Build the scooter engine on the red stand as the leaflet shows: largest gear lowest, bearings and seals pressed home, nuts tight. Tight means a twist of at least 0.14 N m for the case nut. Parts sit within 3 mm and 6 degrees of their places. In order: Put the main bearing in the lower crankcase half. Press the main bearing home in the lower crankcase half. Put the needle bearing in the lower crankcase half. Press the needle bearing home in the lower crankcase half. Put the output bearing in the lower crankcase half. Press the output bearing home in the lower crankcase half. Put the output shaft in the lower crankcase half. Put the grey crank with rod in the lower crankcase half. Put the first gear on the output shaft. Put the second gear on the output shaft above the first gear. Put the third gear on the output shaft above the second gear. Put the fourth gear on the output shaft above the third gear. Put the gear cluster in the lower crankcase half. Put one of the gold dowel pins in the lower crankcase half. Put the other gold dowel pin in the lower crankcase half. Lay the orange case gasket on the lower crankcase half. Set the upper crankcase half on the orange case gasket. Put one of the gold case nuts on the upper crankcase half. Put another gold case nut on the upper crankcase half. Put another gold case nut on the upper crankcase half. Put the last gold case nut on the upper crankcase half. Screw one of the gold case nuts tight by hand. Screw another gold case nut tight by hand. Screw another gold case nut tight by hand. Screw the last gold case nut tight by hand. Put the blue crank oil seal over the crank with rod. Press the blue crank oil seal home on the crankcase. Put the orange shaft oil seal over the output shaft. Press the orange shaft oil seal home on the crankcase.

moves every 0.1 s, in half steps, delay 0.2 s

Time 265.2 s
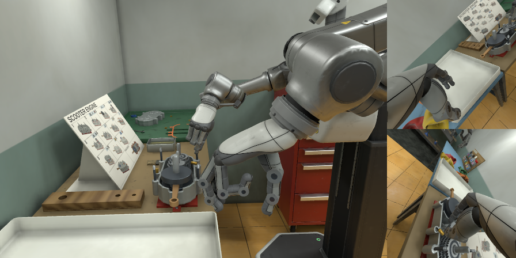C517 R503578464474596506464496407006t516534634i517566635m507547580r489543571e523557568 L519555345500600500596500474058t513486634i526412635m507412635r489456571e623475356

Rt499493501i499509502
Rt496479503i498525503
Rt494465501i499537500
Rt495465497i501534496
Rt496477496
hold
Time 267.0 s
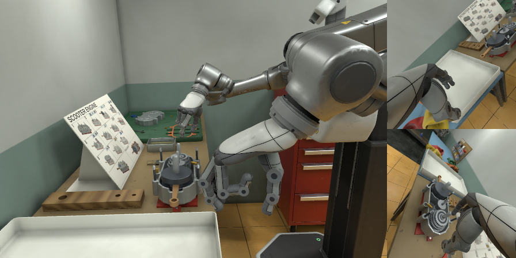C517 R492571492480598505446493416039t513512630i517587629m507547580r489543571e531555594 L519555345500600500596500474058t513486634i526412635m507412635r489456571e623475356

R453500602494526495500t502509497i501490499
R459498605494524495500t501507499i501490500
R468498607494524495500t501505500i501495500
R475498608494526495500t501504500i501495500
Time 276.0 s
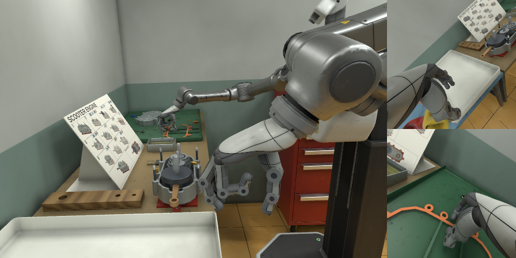C517 R464607609500599488400500501010t517532622i518570624m507547579r490544571e575562635 L519555345500600500596500474058t513486634i526412635m507412635r489456571e623475356

hold
hold
R500498500
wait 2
Rt500499501i500502501
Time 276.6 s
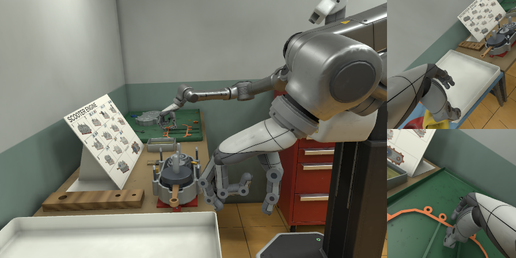C517 R463605609500599488400500501010t517532622i518570624m507547580r490543572e575561635 L519555345500600500596500474058t513486634i526412635m507412635r489456571e623475356

Rt498492507i498511508
Rt495478512i498526512
Rt494466510i499531509
Rt495469503i501525502
Ri501515498
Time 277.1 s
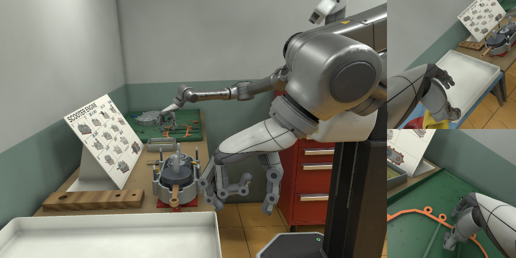C517 R463605609500599488400500501046t512510635i516597636m507547580r490543572e575561635 L519555345500600500596500474058t513486634i526412635m507412635r489456571e623475356

Rt499491498
hold
hold
hold
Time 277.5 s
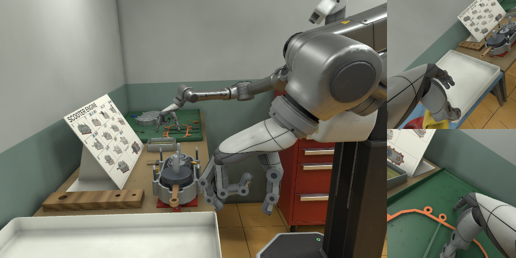C517 R463605609500599488400500501073t509490633i517612634m507547580r490543572e575561635 L519555345500600500596500474058t513486634i526412635m507412635r489456571e623475356

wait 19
R503476500502496501500t501504501i500495501
R503452500503494503500t501507501i500491501
R503428500506492505500t502509501i500489501
R503414497509488505500t502510500i500490500
R501398493510486506500t502510500i500490500
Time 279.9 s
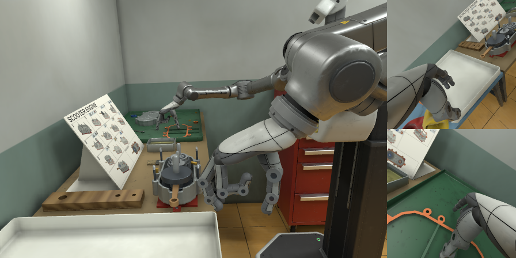C517 R463601609499599489400499498066t509494634i517606635m507547580r490543572e575558636 L519555346500600500596500474058t513486634i526412635m507412635r489456571e623475356

R500390482508486507500t502510500i500490500
R497396460509486508500t502510500i500490500
R494410437511484509500t502510500i500490500
R493436414515480510500t502510500i500490500
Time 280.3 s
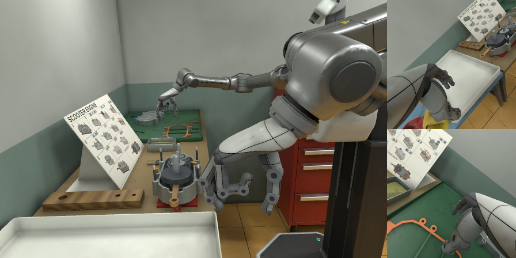C517 R463578607495600496401494488044t512508634i517590636m507547580r490543572e573547638 L519555346500600500596500474058t513486634i526412635m507412635r489456571e623475356

R491462397516476512500t502509500i500489500
R489482387515476510500t501508500i499489500e447506467
R489492385512480511500t501507500
R491498386511482509500t501508500i500495500
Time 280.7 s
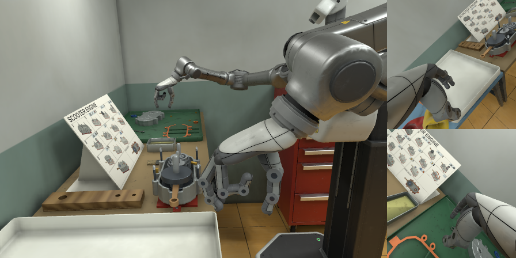C517 R461566588487599506405489472025t514521634i517577636m507547580r490543572e563546633 L519555345500600500596500474058t513486634i526412635m507412635r489456571e623475356

R492500384509484508500t500503500
R495500384509484508500t500503499i501493498m500500499r500501498
R499500385511484509500t500501500i500498500m499500500r500501500
R506498386511484509500t501503500
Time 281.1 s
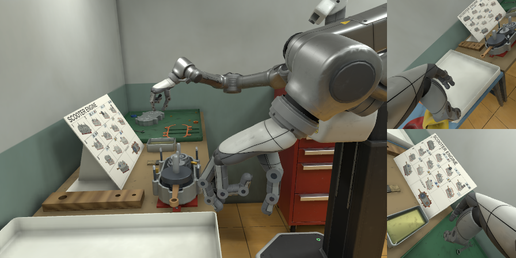C517 R458566564480597512410486460015t515528634i516570636m507547580r490543572e551550623 L519555345500600500596500474058t513486634i526412635m507412635r489456571e623475356

R513498387511484509500t500503501m500500501r500500501
R521500388511482509500t500501500i500498500
R528500389511482509500t500505499i501494498m500500498r500500498
R534500391511482509500t500502500i500500499m499500500r500499500
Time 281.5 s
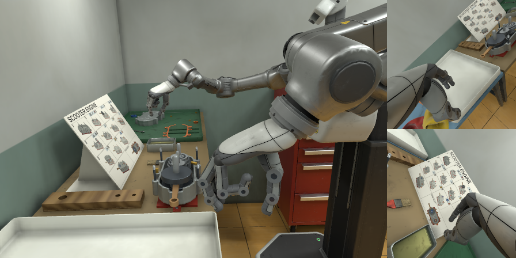C517 R459566540472594517416485448011t515531634i516569636m507547580r490544571e541553611 L519555345500600500597500474058t513486634i526412635m507412635r489456571e623475356

R541500395511482509500i499502500m500500501e462502440
R548500396511484509500m500500501r500500501
R555498400510484506500
R561500402510484506500
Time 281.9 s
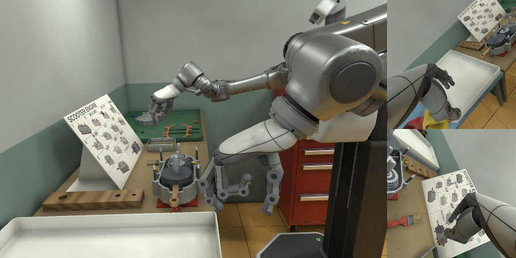C517 R464566519464591520423484438008t516533634i517567635m506547580r490543571e535554601 L519555345500600500596500474058t513486634i526412635m507412635r489456571e623475356

R564500405511484509500
R569500406511484509500
R572498409510484506500
R572498411510484506500e475490422
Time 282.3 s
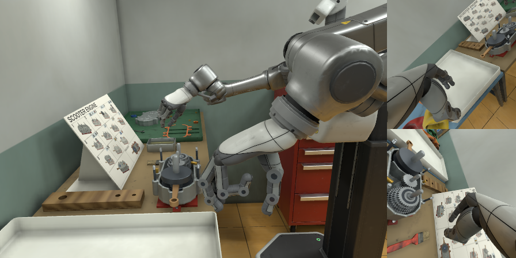C517 R476566498456587523432485428008t516533634i516568635m507547580r490544571e528554587 L519555345500600500596500474058t513486634i526412635m507412635r489456571e623475356

R572500411510482506500
R569504414512482508500
R563510422512480511500
R550530440511484509500
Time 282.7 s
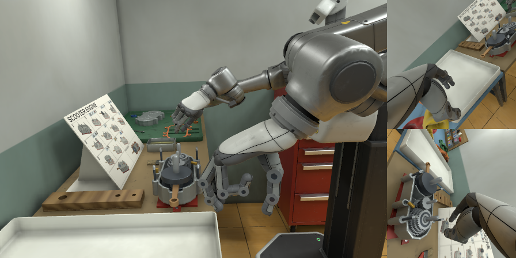C517 R490566479449582524442488420008t516533634i516568635m507547580r490544571e522553571 L519555345500600500596500474058t513486634i526412635m507412635r489456571e623475356

R534548461506488505500
R519558482504492501500
R508556497503494503500e509524502
R503544503
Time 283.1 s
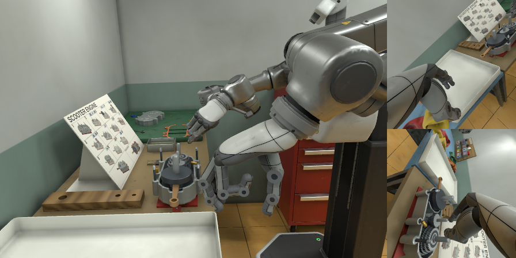C517 R501573464441577524453491412008t516533634i516568635m507547580r490544571e522557558 L519555345500600500596500474058t513486634i526412635m507412635r489456571e623475356

R503532503
R502516501
hold
hold
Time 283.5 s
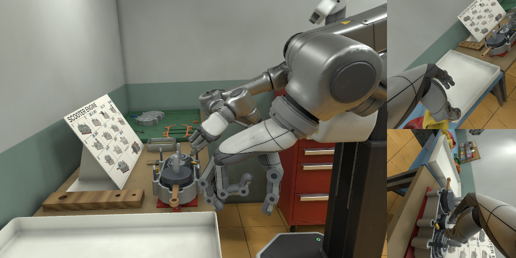C517 R501582464440576524454492411008t516533634i516568635m507547580r490544571e523560559 L519555345500600500596500474058t513486634i526412635m507412635r489456571e623475356

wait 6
R502498504
hold
hold
hold
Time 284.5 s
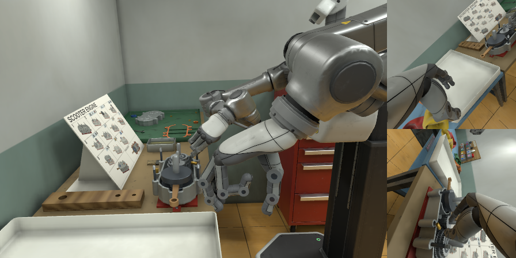C517 R501582464440576524454492411008t516533634i516568635m507547580r490544571e523560559 L519555345500600500596500474058t513486634i526412635m507412635r489456571e623475356

R502508504
R500518506
R502524507
R503524505
R502522504
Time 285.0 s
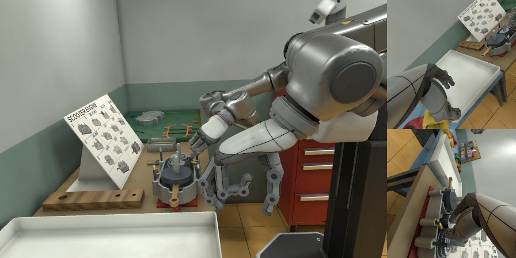C517 R501584465440576524454492411008t516533634i516568635m507547580r490544571e524561560 L519555345500600500596500474058t513486634i526412635m507412635r489456571e623475356

R500518503
R502512501
R502508501
hold
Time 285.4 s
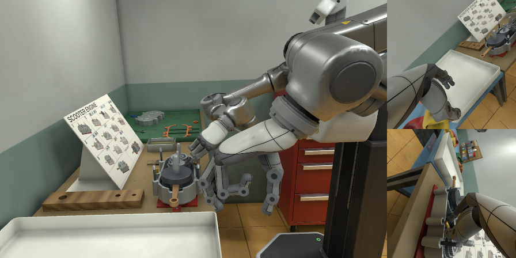C517 R501589466440576524454492411008t516533634i516568635m507547580r490544571e525564561 L519555345500600500596500474058t513486634i526412635m507412635r489456571e623475356

hold
hold
Rt501504500i500498500
Rt501506500i500496500
Rt501506500
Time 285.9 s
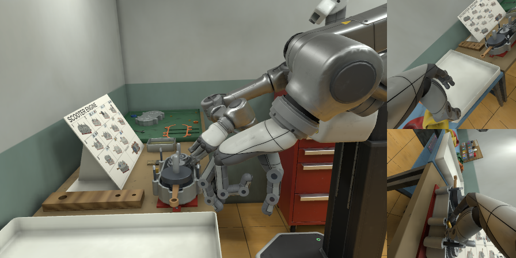C517 R501590465440576524454492411008t516533634i516568635m507547580r490544571e525565561 L519555345500600500596500474058t513486634i526412635m507412635r489456571e623475356

Rt501506499i500496500
Rt501507499i500496500
Ri500496500
R502500501500500500500i500496500
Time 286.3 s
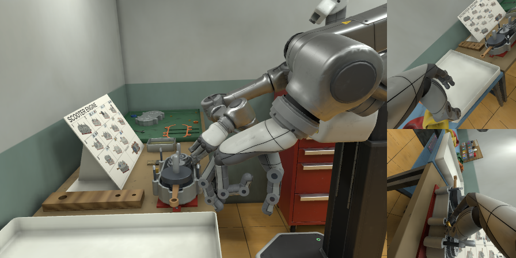C517 R501590466440576524454492411001t516537635i517562635m507547580r490544571e525565561 L519555345500600500596500474058t513486634i526412635m507412635r489456571e623475356

Rt500503499i500499500
Rt501507498i501494498m500500499r500500499
Rt501511496i502490496m500500496r500500497
Rt501512496
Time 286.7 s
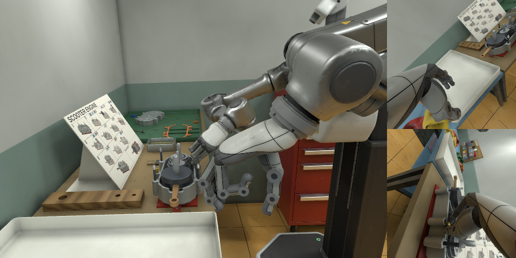C517 R501590465440576524454492411000t516538635i517561636m507547580r490544571e525565561 L519555345500600500596500474058t513486634i526412635m507412635r489456571e623475356

Rt501513496i501490496m500500497r500500497
Rt501512497m500500497r500500497
Rt501512497m500500497r500500497
Rt501512497m500500497r500500497
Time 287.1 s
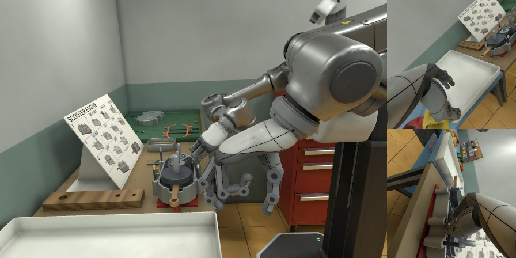C517 R501590465440576524454492411000t517539634i517560635m507547576r490544568e525565561 L519555345500600500596500474058t513486634i526412635m507412635r489456571e623475356

R499498502t501512496i502490497m500500497r500500497
R500494503
R500488503t501512496m500500497r500501497
R502484501t501509497i501491496m500500497
